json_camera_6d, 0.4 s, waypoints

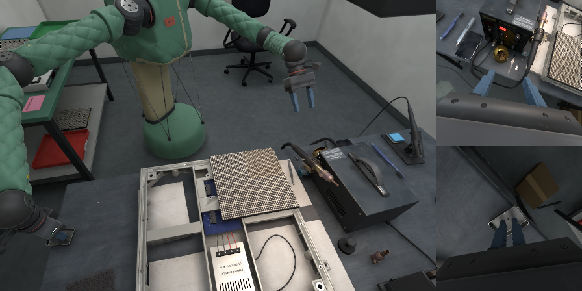R -489 277 691, 0 62 79, -95 -25 20, 13. L 335 -151 875, 24 96 14, -93 27 -26, 60. Camera 727, 2 -67 -74
{"right": {"position": [-0.489, 0.277, 0.691], "rotation": [-0.321, 0.746, -0.583, -0.947, -0.253, 0.197], "gripper": 0.013}, "left": {"position": [0.335, -0.151, 0.875], "rotation": [0.292, 0.070, -0.954, -0.926, 0.272, -0.263], "gripper": 0.060}}

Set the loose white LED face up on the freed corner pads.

{"right": {"position": [-0.464, 0.216, 0.679], "rotation": [-0.289, 0.731, -0.618, -0.957, -0.228, 0.178], "gripper": 0.013}, "left": {"position": [0.335, -0.152, 0.875], "rotation": [0.292, 0.069, -0.954, -0.926, 0.272, -0.263], "gripper": 0.060}}
